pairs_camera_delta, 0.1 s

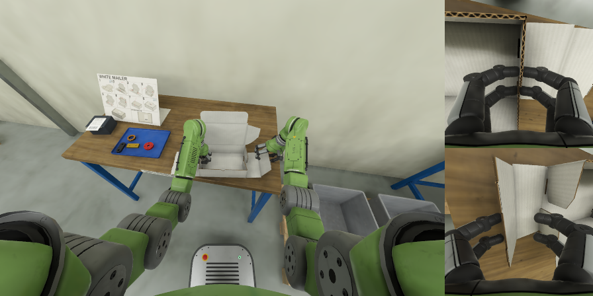R 219 54 805, -36 56 74, -93 -24 -27, 46, tips 18 -32 136, 18 30 133, -18 32 133, -18 -34 131. L -115 72 828, 1 61 79, -100 -1 2, 0, tips 18 9 129, 18 -5 128, -18 -7 130, -18 7 130. Base. Head 0 52. Camera 730, 0 -62 -79

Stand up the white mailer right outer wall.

R: position x=-1 y=+0 z=+1 rotation rx=+0.1 ry=+0.3 rz=-0.1 grip=+26 thumb thumb_x=+0 thumb_y=-12 thumb_z=+11 index index_x=+0 index_y=+14 index_z=+14 middle middle_x=+0 middle_y=+12 middle_z=+14 ring ring_x=+0 ring_y=-11 ring_z=+16 | L: position x=-1 y=+8 z=+6 rotation rx=-0.5 ry=+0.0 rz=+0.2 thumb thumb_x=+0 thumb_y=-15 thumb_z=-10 index index_x=+0 index_y=+22 index_z=-17 middle middle_x=+0 middle_y=+24 middle_z=-18 ring ring_x=-1 ring_y=-24 ring_z=-18 | base forward=+0 left=+0 turn_left=+0.0
